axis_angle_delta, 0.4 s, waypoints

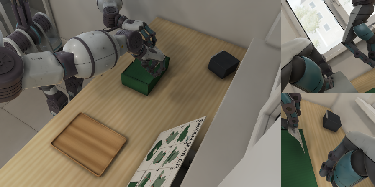R 637 -3 153, 1 1 -100, 75 66 1, 0, tips 17 58 147, 34 54 152, 4 65 154. L 571 133 187, 74 -10 -67, -66 9 -75, 0, tips 22 -51 153, 30 -67 154, 6 -67 155. Base. Camera 868 -728 928, -23 59 -78, 92 39 2

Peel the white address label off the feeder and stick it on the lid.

right position: 0.0 0.0 -0.2; rotation: -0.09 0.99 -0.10 0.1; thumb: 0.0 -0.9 0.3; index: 0.1 1.0 0.4; middle: 0.0 0.1 0.1
left position: -0.9 -4.5 -1.2; rotation: 0.02 0.88 0.47 0.4; thumb: 0.0 -0.6 -0.2; index: 0.0 0.5 -0.2; middle: 0.0 0.4 -0.1
base: 0.0 0.0 0.0
